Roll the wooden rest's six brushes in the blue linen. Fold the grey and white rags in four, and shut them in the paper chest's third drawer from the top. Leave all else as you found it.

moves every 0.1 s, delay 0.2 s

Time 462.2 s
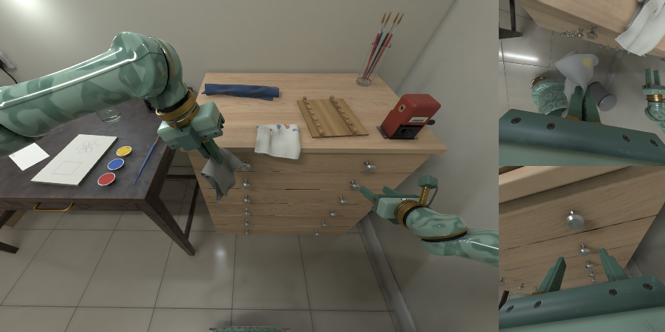C550 R598624328501554584600500499061e637553237 L483582318534594499594466500004e399544291 E500550

R500519500e501518503 L500519499e498517508
R500519500e502518503 L500519500e497518508
R500520500e502518504 L500521500e497519508
R500520499e501517504 L500519500e497518508
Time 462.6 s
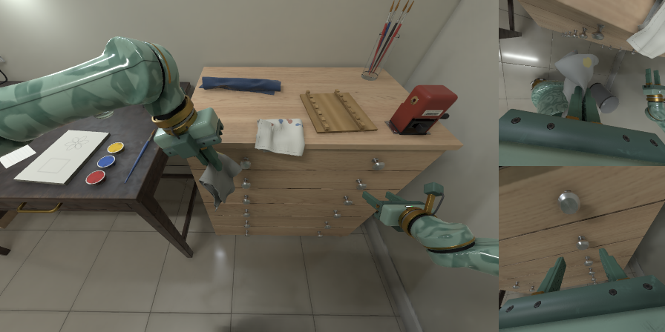C550 R598624324501554584600500499061e637552234 L483582314534594499594466500004e397543289 E500550

R500519499e501517504 L500519499e497518508
R500519500e501517504 L500519499e497518508
R499521500e501517505 L500521499e497518508
R500519500e501516505 L500519499e497517508
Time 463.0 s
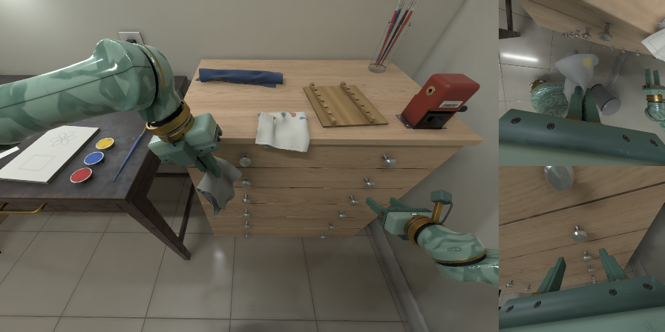C550 R598623318501554584600500499061e638550230 L483581308534594499594466500004e396541287 E500550

R500518500e501515505 L500518499e498517508
R500518499e501514505 L500518499e498517508
R500518500e501515506 L500519500e498517508
R500519500e501515506 L499519499e497517508
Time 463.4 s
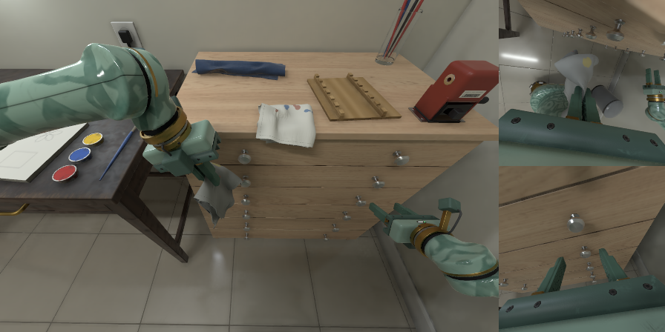C550 R598622313501554584600500499061e638548227 L483580303534594499594466500004e395540285 E500550

R500519499e501515507 L499519499e497517508
R500518499e501514507 L500518499e498516509
R500516500e501513507 L500516499e498514509
R500512500501500500500e501509507 L500512499e498511509
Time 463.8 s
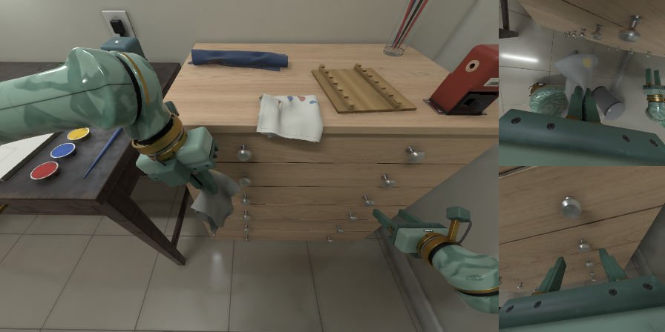C550 R598621307501554584600500499061e639545224 L483579297534594499594466500004e394538283 E500550

R500507500e501505505 L500507499501500500500e499505506
R500502500 Le499500502
L500499498
hold
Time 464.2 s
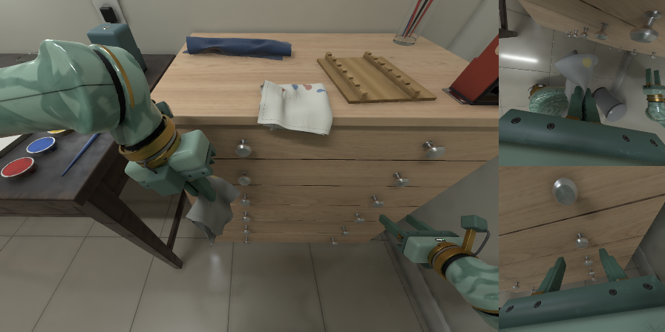C550 R598618302501554584600500499061e639540221 L483576292534594499594466500004e393533281 E500550

hold
hold
hold
hold
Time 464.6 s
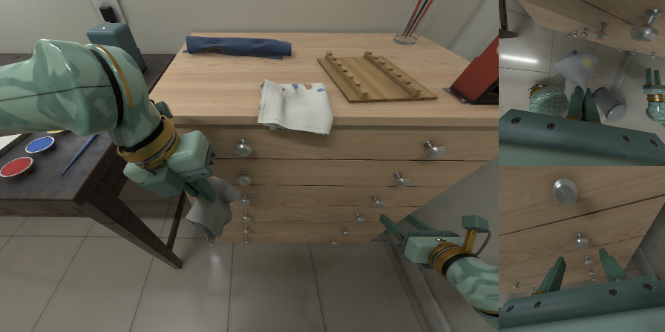C550 R598618302501553585600500499061e639540222 L483576292534594499594466500004e393533281 E500550

hold
hold
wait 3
R499506505
R498514510
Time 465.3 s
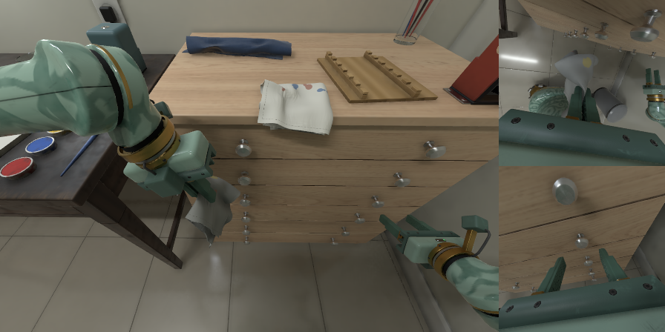C550 R598618302501553585600500499061e639540222 L483576292534594499594466500004e393533281 E500550

R498517512
R499516512501500500500
R499511512
R499506512500499500497
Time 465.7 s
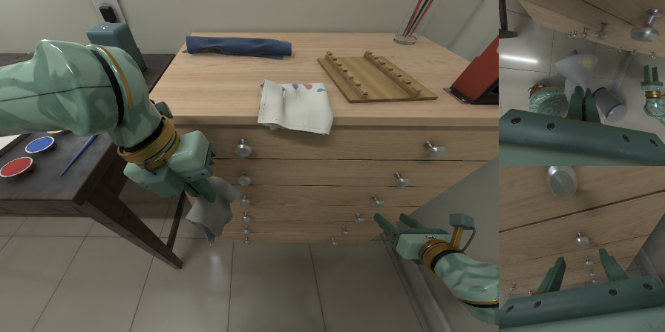C550 R597623306501553585600500499061e638546223 L483576292534594499594466500004e393533281 E500550

R500503511500500500497
R500502511500500500500
R500503511
R500503511
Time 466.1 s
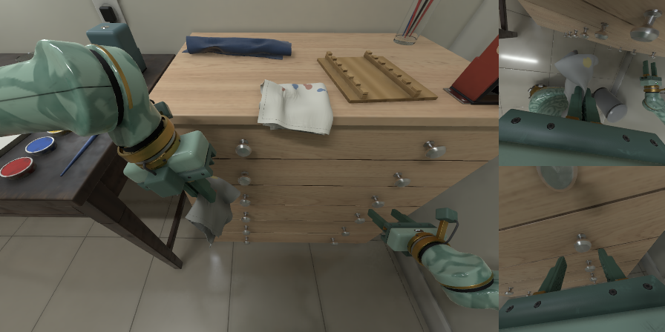C550 R597626311500553585600500500058e637552224 L483576292534594499594466500004e393533281 E500550

R500503511
R500502512
R500503511
R500503510
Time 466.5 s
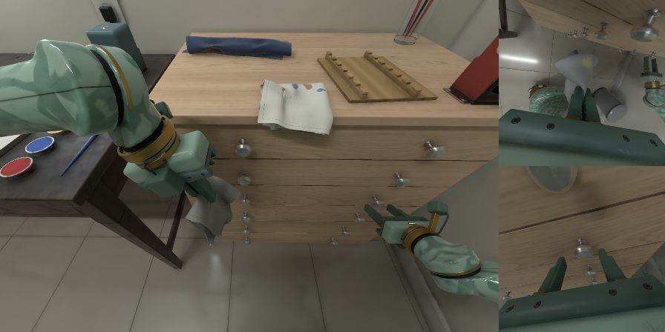C550 R597628316500553585600500500058e636556226 L483576292534594499594466500004e393533281 E500550

R500501507
hold
hold
hold
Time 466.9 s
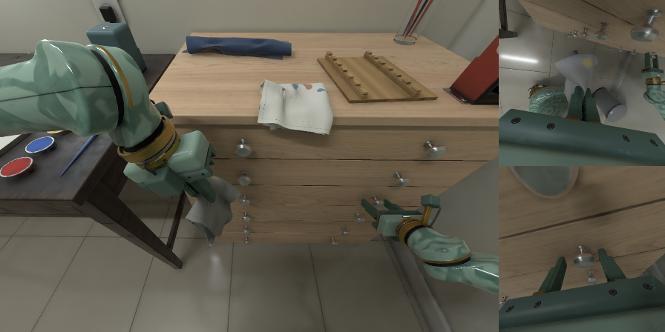C550 R597629320500553585600500500058e635559227 L483576292534594499594466500004e393533281 E500550

hold
R501500499500500500492
R502500499500500500485
hold
R501499499500500500494
R501499500
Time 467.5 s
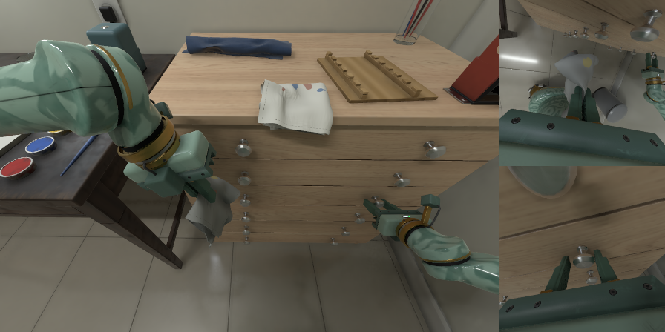C550 R597629320500553585600500500043e635559227 L483576292534594499594466500004e393533281 E500550

R501499500
hold
hold
R500499499500500500488
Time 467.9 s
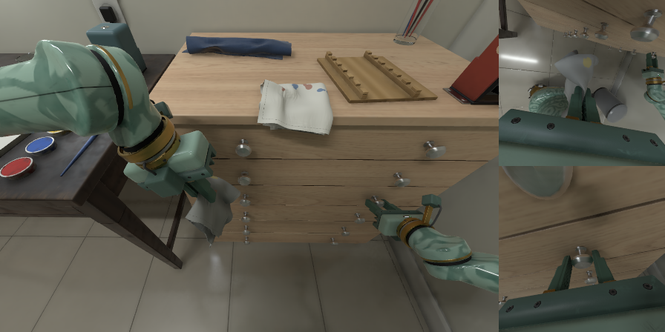C550 R598629320500553585600500500037e636559227 L483576292534594499594466500004e393533281 E500550

hold
R500499499500500500490
R500499499500500500490
R500499499500500500490
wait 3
R500499497
R500499495
R499499493
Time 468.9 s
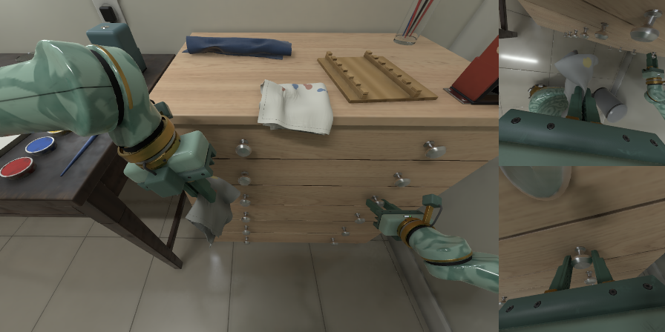C550 R598629320500553585600500499034e636559227 L483576292534594499594466500004e393533281 E500550

R499499492
R499499490
R499499489
R499499486
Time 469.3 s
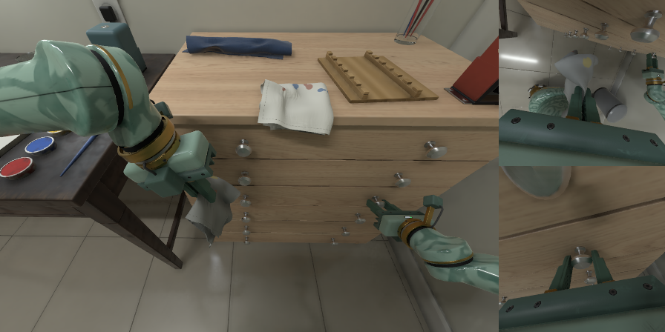C550 R598629320501553585600500499034e636558227 L483576292534594499594466500004e393533281 E500550

R499499484
R499499481
R499499482
R499499484
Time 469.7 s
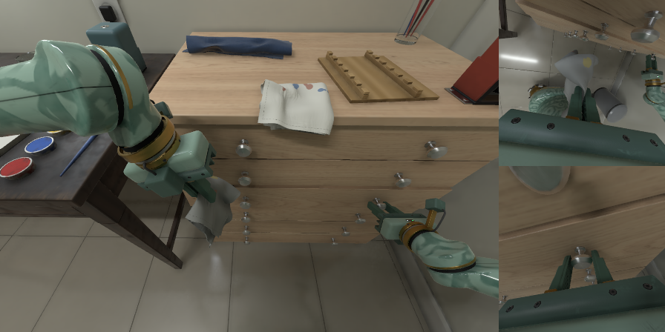C550 R598629317501552585600500499034e636558226 L483576292534594499594466500004e393533281 E500550

R500499486
R500499487
R500499488
R500499490
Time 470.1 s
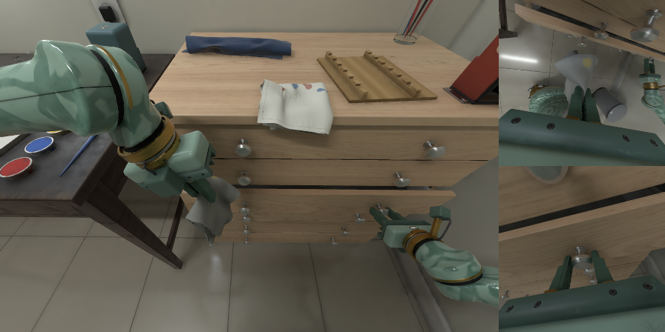C550 R598629313501552585600500499034e637555224 L483576292534594499594466500004e393533281 E500550

hold
hold
hold
R500499488
R500499480
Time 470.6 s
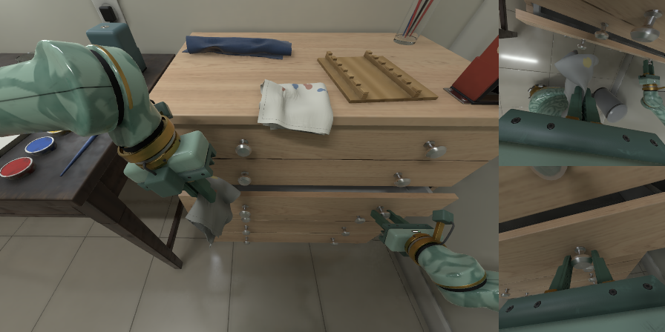C550 R598629311501552585600500499034e637554224 L483576292534594499594466500004e393533281 E500550

R500499474
R500499475
R500499476
R500499476
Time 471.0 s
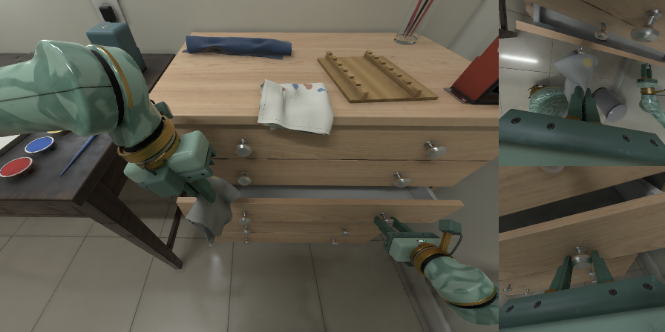C550 R598629305501552585600500499034e638552222 L483576292534594499594466500004e393533281 E500550

R500499476
R500499476
R500499476
R501499476
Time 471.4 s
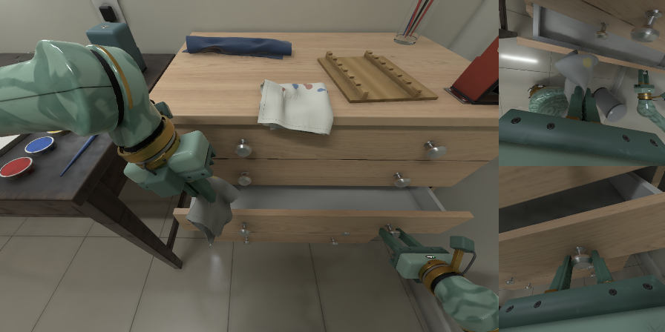C550 R598629296501552585600500499034e638548221 L483576292534594499594466500004e393533281 E500550

R501499475
R501499476
R501499476
R501499476
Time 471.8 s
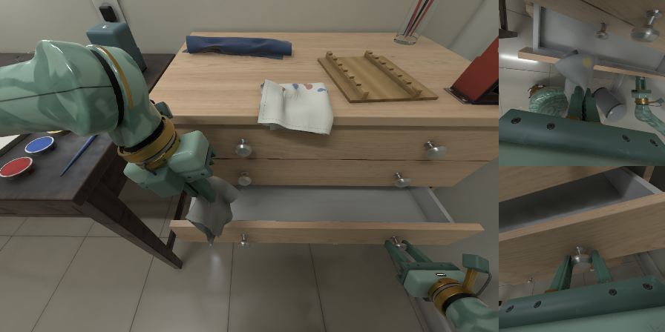C550 R598629288500552585600501499034e639545220 L483576292534594499594466500004e393533281 E500550

R501499475
R501499475
R501499476
R501499477
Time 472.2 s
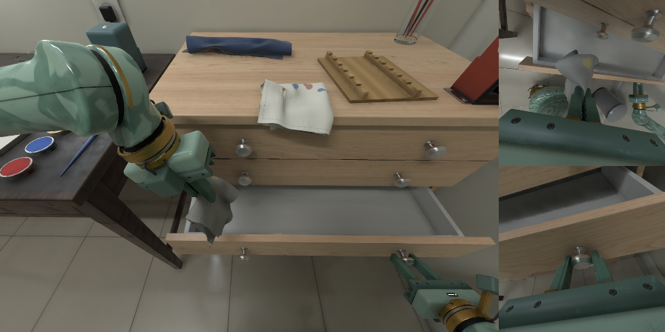C550 R597629280500552585600501499034e639543219 L483576292534594499594466500004e393533281 E500550

R501499480
R501499482
R502499484
R502499485
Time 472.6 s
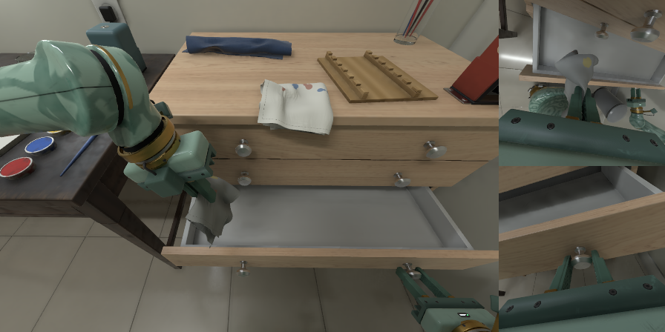C550 R597629273500552585600501499034e639542219 L483576292534594499594466500004e393533281 E500550

R502499485
R502499484
R502499484
R502499484
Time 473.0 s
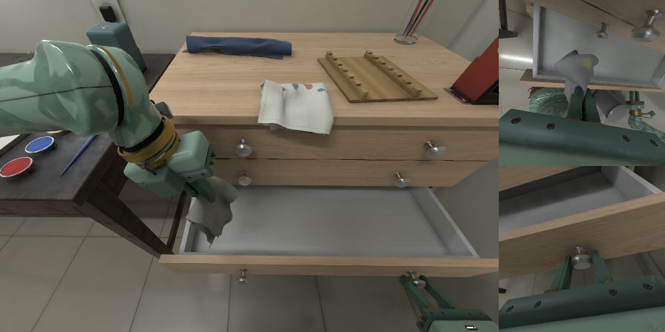C550 R597629268500552585600501499034e639541219 L483576292534594499594466500004e393533281 E500550

R502499484
R502499485
R502499489
hold
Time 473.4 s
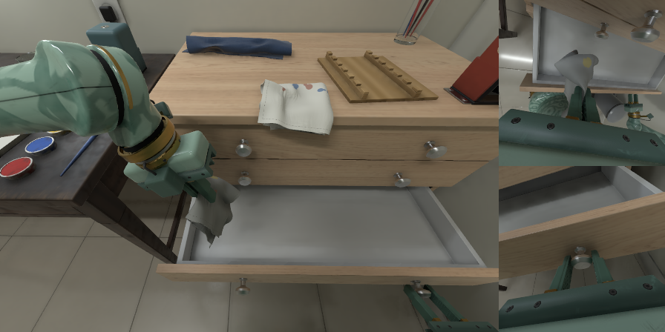C550 R597629264500552585600501499034e639541218 L483576292534594499594466500004e393533281 E500550

hold
R502500495
L500500499
R502501495e500499496 Le500498498
Re499498492 Le500496495
R502501495499500499500e499498490 L500499499e501494493
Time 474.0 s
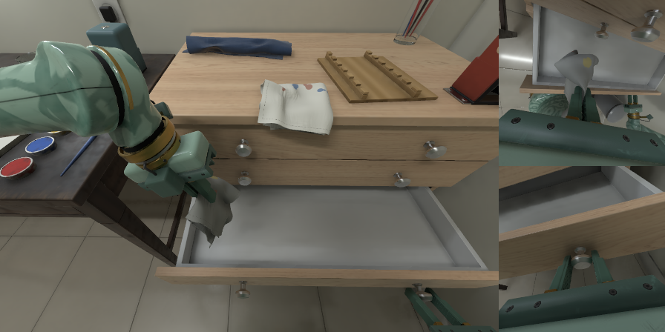C550 R597629263500552585600501499034e639541218 L483576292534594499594466500004e393533281 E500550

Re498498489 Le501494493
Re498497488 Le501493492
R502501494e497497488 Le501492491
Re497497489 Le502491490
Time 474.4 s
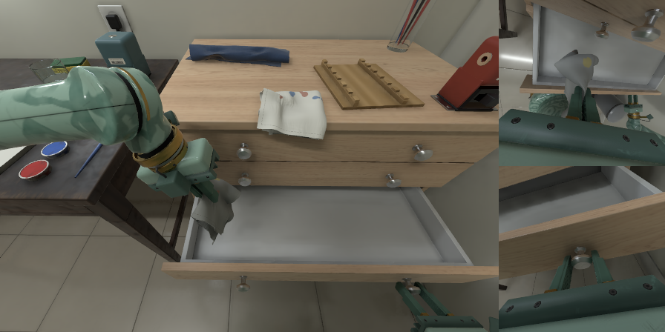C550 R597636267500552585600501499034e639548219 L483583296534594499594466500004e393538283 E500550

Re496496489 Le502491491
Re496496490 L500499499e502492491
Re497496492 Le502493493
R502500494e498496494 L501498500501500500500e502494494
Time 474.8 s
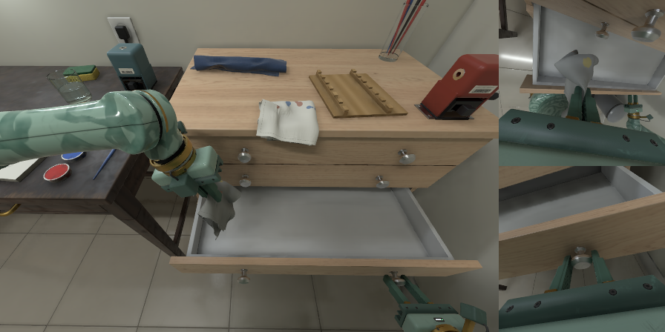C550 R597645273500552586600500499034e637557219 L483593301534594499594466500004e394544284 E500550

Re499496496 Le501495496
L500498499
hold
R502500495
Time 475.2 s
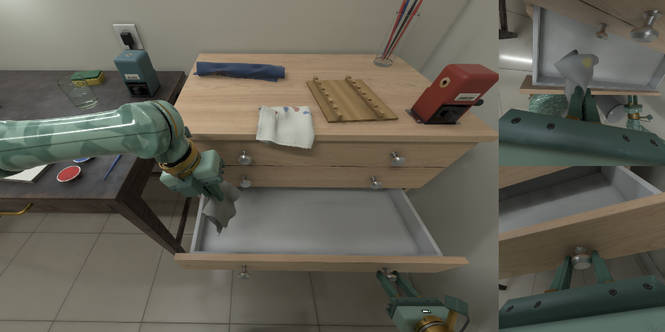C550 R597651276500552585600500499034e636561220 L483598305534594500594466499004e395546285 E500550

hold
hold
hold
hold
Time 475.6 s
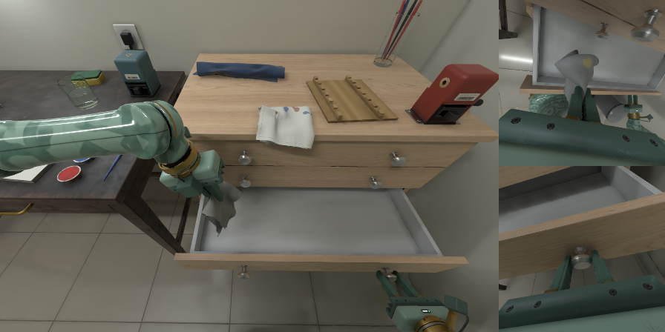C550 R597650275500552585600500499034e636561220 L483598304534594500594466499004e394546285 E500550

hold
L515501501502500499500
L529504502503500498500
L536506502504501497500
L536506503504501496500
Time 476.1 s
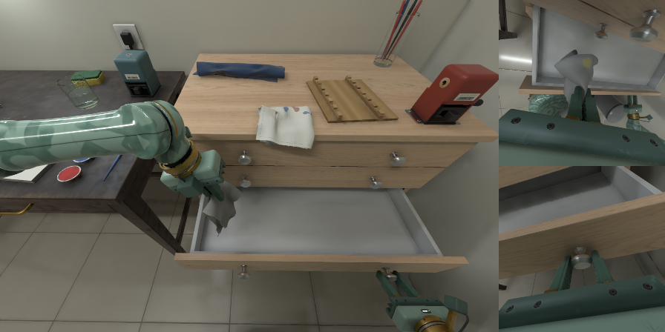C550 R597650275500552585600500499034e636561220 L485598305535594501594465499004e396546286 E500550

L536506502504500496500
L536505503504500496500
L536505502505500496500
L535505502505500496500
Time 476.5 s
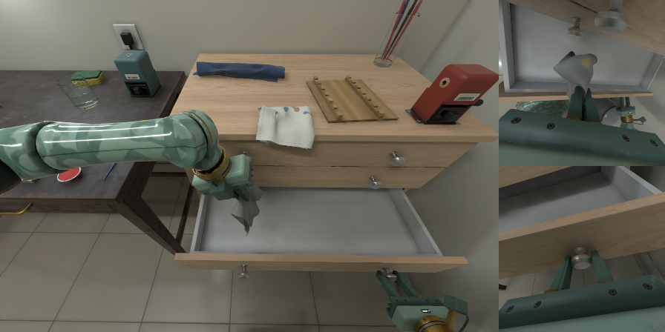C550 R597650275501552585600500499034e636561220 L500601306539592505592461497004e407550291 E500550

L535505503505500496500
L535506503504500497500
L534507503503500497500
L532507503501501497500
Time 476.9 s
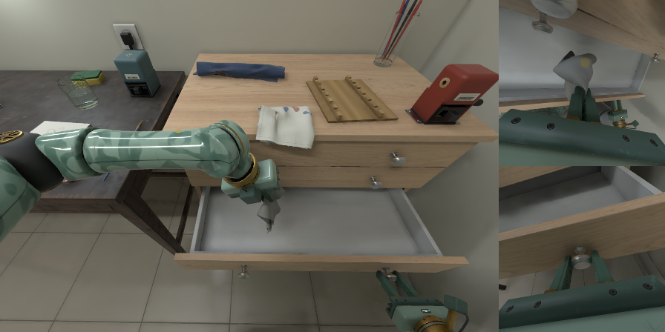C550 R597650275501552585600500499034e636561220 L515603307544589510590457494004e419554295 E500550

L530508503
L529508503500500498500
L529508503501500498500
L529508503501500497500
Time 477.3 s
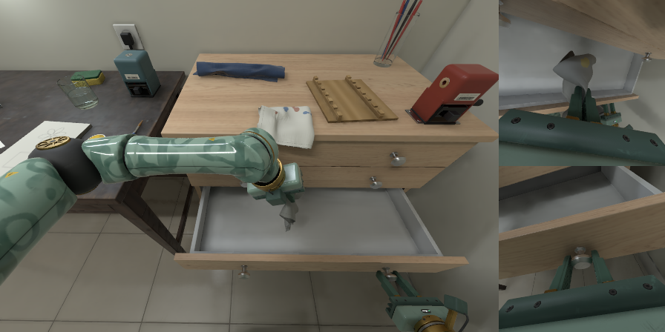C550 R597650275501552585600500499034e636561220 L528607309547588511588454492004e431558296 E500550

L530508503
L530507503500500498500
L530507503500500498500
L529507503501500497500
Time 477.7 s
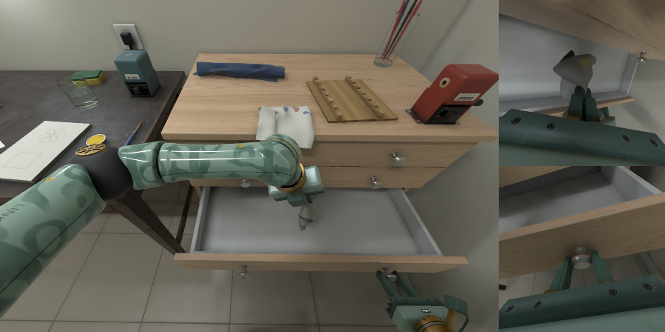C550 R597650275501552585600500499034e636561220 L541611310549586511587451493004e442562296 E500550

L529508503501501497500
L529508503
L525507503501500498500
L519506501
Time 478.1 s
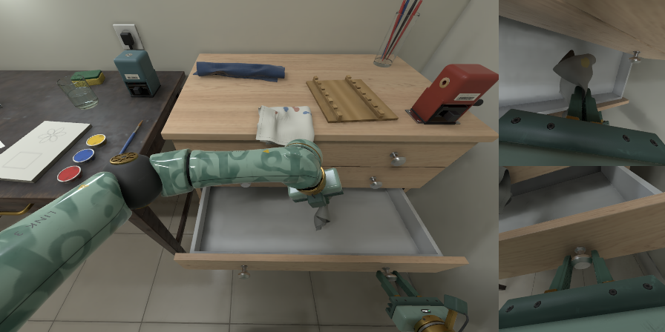C550 R597650275501552585600500499034e636561220 L553614312552585511585449492004e454565294 E500550

L516506501
L516506500500500499500
L517507500500500498500
L516507501
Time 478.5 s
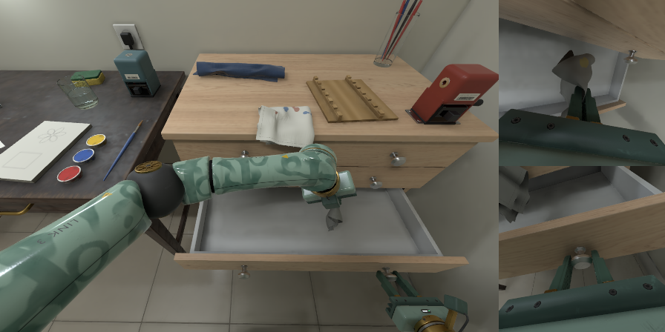C550 R597650275501552585600500499034e636561220 L562618313553584511585447492004e463567291 E500550

L516506501
L517506500500500499500
L517506500
L515506501501500499500
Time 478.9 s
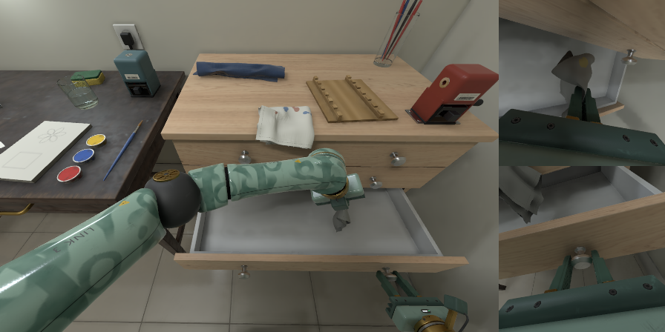C550 R597650275501552585600500499034e636561220 L569621313554583511584446492004e470568287 E500550

L510503500501500499500
hold
hold
hold
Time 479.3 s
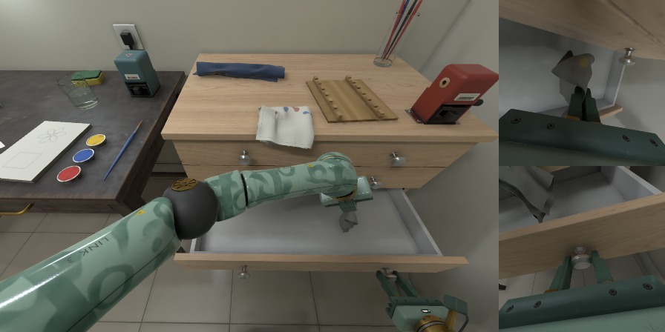C550 R597650275501552585600500499034e636561220 L575624313556582511583445492004e477569283 E500550

hold
hold
hold
hold
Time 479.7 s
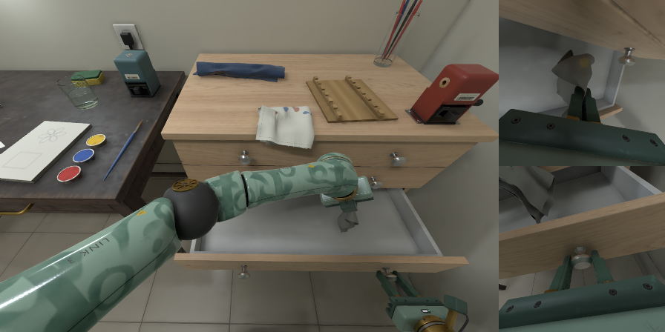C550 R597650275501552585600500499034e636561220 L575624313556582511583445492004e477569283 E500550

hold
hold
hold
hold
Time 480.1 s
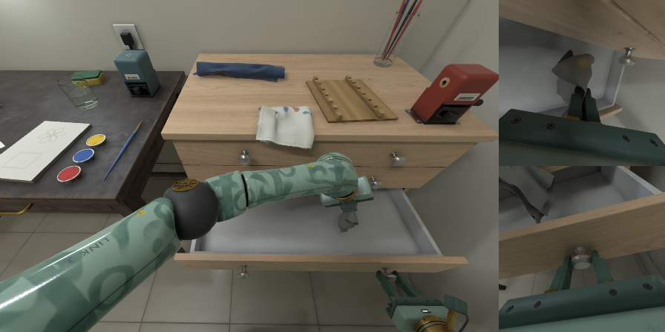C550 R597650275501552585600500499034e636561220 L575624313556582511583445492004e477569283 E500550

hold
hold
hold
hold
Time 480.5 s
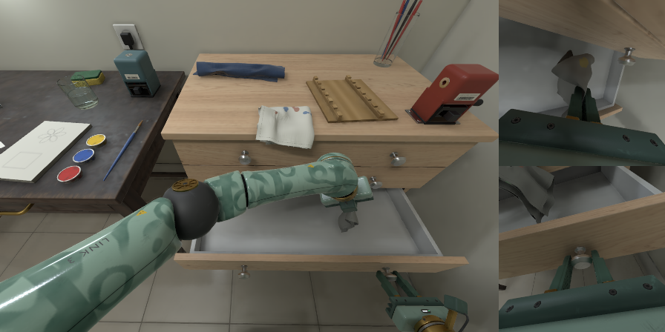C550 R597650275501552585600500499034e636561220 L575624313556582511583445492004e477569283 E500550

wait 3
L498503500499500498500
L496506500498501497500
L495508500498501497500
L496507499498501497500
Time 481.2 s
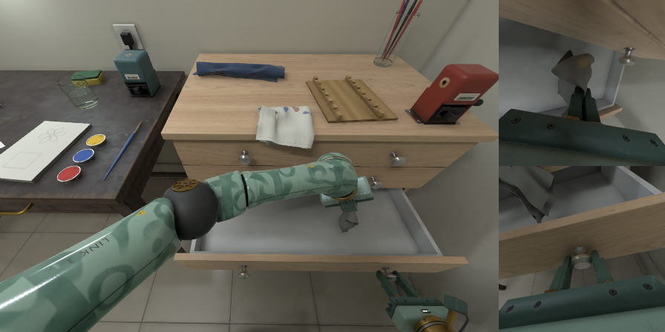C550 R597650275501552585600500499034e636561220 L575624313556582511583444492004e477569283 E500550

L496507499498500497500
L494507500498500496500
L493507500498500496500
L491507499498501496500
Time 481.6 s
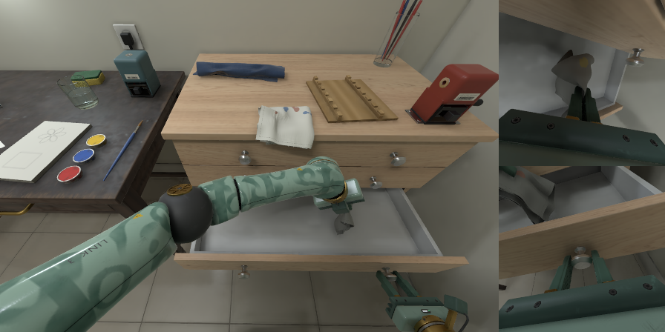C550 R597650275501552585600500499034e636561220 L573628313560580508580440493004e474573283 E500550

L490506499498501495500
L489507500498500495500
L490507500498500495500
R502500495 L490507500499500495500
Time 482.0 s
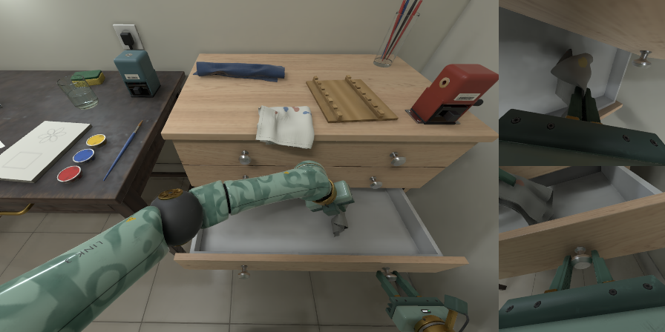C550 R597650275501552585600500499034e636561220 L570631314565576505576435494004e468577283 E500550

L490507500499500496500
L490508499499501497500e489505500
L491508499499501498500
L491508500500500498500
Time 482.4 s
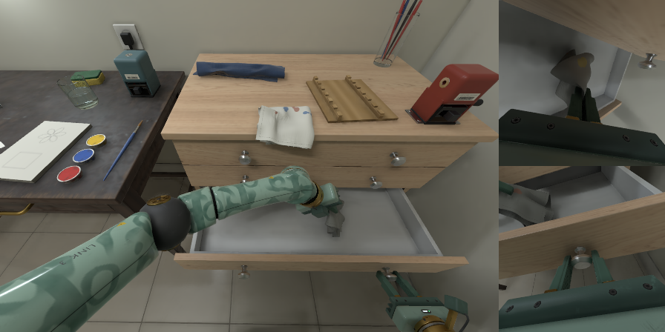C550 R597650275501552585600500499034e636561220 L565634314570572503572430496004e462581283 E500550

L490508500500500497500
L490508500499500497500
L490508500499500497500
L491508500
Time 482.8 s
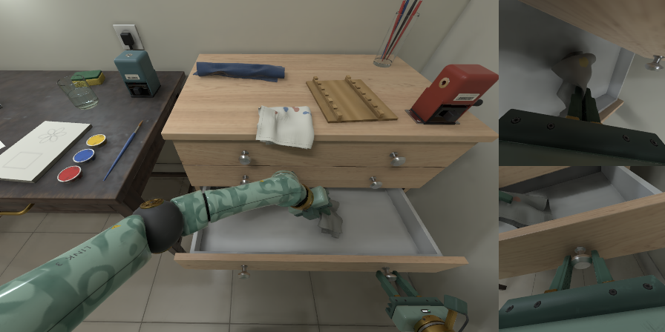C550 R597651275501552585600500499034e636561220 L561638314572569502569428496004e458584282 E500550

L491508499500500499500
L491507499
L491506500499500500500
L491507500
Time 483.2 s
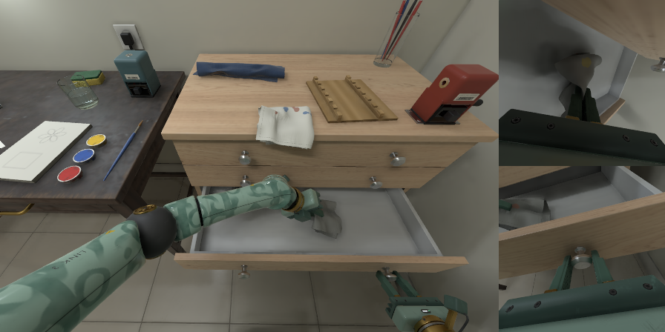C550 R597651275501552585600500499034e636561220 L557642314574567502567426497004e454587281 E500550

L491507500
L492507500
L492507500
L492507500499500500500
